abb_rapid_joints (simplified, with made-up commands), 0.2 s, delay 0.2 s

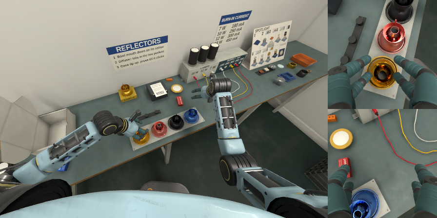R joints 24 0 -7 89 -2 -81 98, 615 -199 922, 53 -1 -85, -2 -100 0, 112, tips 19 -66 131, 19 66 131, -19 66 131, -19 -66 131. L joints 0 49 -30 130 40 -68 91, 391 140 893, 34 -36 -87, -73 -68 0, 39, tips 19 28 131, 19 -28 131, -19 -28 132, -19 29 132. Torso joints 766. Base. Camera 125 5 1455, 58 4 -82, 7 -100 0
T_ROB_R: MoveAbsJ [24.1,0.2,-7.1,89.2,-1.6,-81.2,98.4], v10, fine, tool0;
T_ROB_R: g_MoveTo 111.7;
T_ROB_R: Set_thumb [18.6,-65.8,130.8];
T_ROB_R: Set_index [18.6,65.9,130.9];
T_ROB_R: Set_middle [-18.6,65.9,131.0];
T_ROB_R: Set_ring [-18.6,-65.5,131.2];
T_ROB_L: MoveAbsJ [0.3,48.7,-30.0,130.2,40.3,-68.2,91.3], v10, fine, tool0;
T_ROB_L: g_MoveTo 39.4;
T_ROB_L: Set_thumb [18.6,27.9,131.3];
T_ROB_L: Set_index [18.6,-27.7,131.0];
T_ROB_L: Set_middle [-18.6,-28.3,131.8];
T_ROB_L: Set_ring [-18.6,29.2,132.2];
Set_torso [765.5];
Set_base [0.0,0.0,0.0];

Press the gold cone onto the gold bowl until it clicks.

T_ROB_R: MoveAbsJ [24.1,0.2,-7.1,89.2,-1.6,-81.1,98.4], v10, fine, tool0;
T_ROB_R: Set_thumb [18.6,-65.8,130.6];
T_ROB_R: Set_index [18.6,65.8,131.0];
T_ROB_R: Set_middle [-18.6,65.8,131.4];
T_ROB_R: Set_ring [-18.6,-66.4,131.6];
T_ROB_L: MoveAbsJ [1.6,49.0,-29.0,131.1,42.0,-69.9,91.5], v30, fine, tool0;
T_ROB_L: g_MoveTo 39.1;
T_ROB_L: Set_thumb [18.6,27.7,130.7];
T_ROB_L: Set_index [18.6,-27.5,131.1];
T_ROB_L: Set_middle [-18.6,-28.6,131.5];
T_ROB_L: Set_ring [-18.6,28.0,131.7];
Set_base [-0.1,0.0,0.0];
